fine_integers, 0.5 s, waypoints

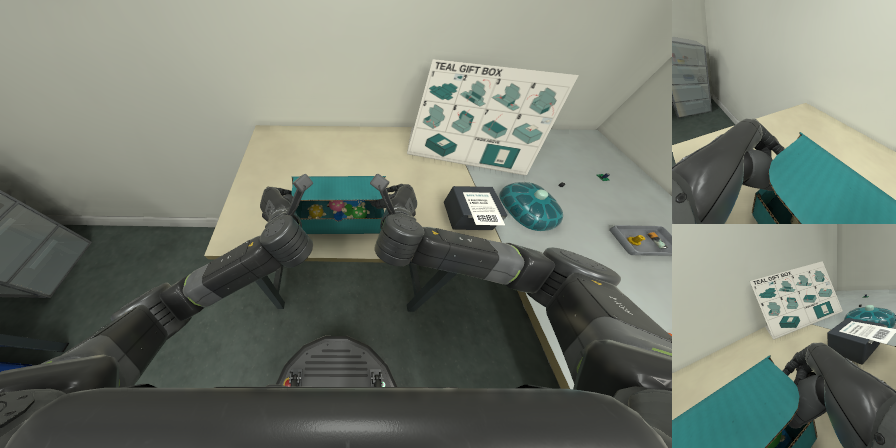R 492 -119 118, 69 37 -62, 54 -84 10, 22, tips 15 20 124, 15 72 125, 6 43 72, -10 41 63, -21 40 56. L 488 110 119, 72 -32 -62, -47 -88 -10, 0, tips 15 -39 124, 16 -54 125, 7 -45 63, -10 -43 56, -22 -41 51. Base. Head 0 52. Camera 91 0 557, 57 0 -82, 0 -100 0
49181,-11874,11781,-25691,-8157,-12750,2248,1524,2020,12419,1524,7233,12498,649,4302,7201,-985,4062,6328,-2147,3955,5581,48773,10989,11875,26222,-7312,13006,0,1474,-3865,12421,1628,-5405,12548,661,-4510,6310,-1008,-4345,5576,-2170,-4136,5095,0,0,0,17,9084

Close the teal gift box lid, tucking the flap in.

48242,-12000,11689,-25733,-8184,-12691,3632,1520,998,12419,1526,8117,12502,647,4367,7372,-991,4042,6540,-2137,3877,5936,48793,10876,11761,26201,-7379,12904,36,1363,-5388,11894,1912,-3717,11867,659,-4513,6303,-1022,-4375,5550,-2129,-4134,5098,23,-6,-1,29,9053
